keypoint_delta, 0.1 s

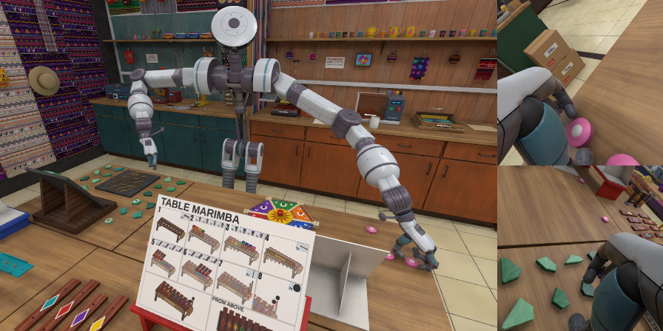R -538 621 1291, -1 100 -1, 37 0 -93, 31, tips 24 22 136, 24 94 137, 9 54 93. L 623 733 697, 1 100 0, -64 1 77, 32, tips 24 -22 137, 24 -94 138, 8 -54 93. Base. Camera 1536, 0 43 90, 100 -1 0

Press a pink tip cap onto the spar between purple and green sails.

R500500499502499497499499505t500500500i500499499m500500500 L500502501504500496496500505t500495497i501505497m500500500 B500500500
